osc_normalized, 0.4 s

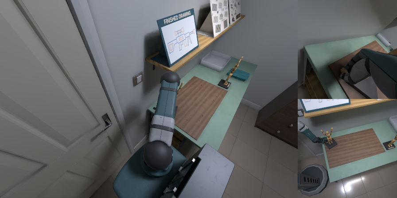R 347 -439 24, 8 6 -100, 40 -92 -2, 4, tips 15 32 124, 16 59 125, 7 44 69. Base. Head -46 49. Camera -6 117 944, 46 -47 -75, -72 -70 0

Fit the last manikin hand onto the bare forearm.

[0.034, -0.001, -0.001, -0.074, 0.144, 0.253, 0.97, 0.000, 0.000, 0.000, 0.000, 0.000, 0.000, 0.000, 0.000, 0.000, 0.000, 0.000, 0.000, 0.000, 0.000]
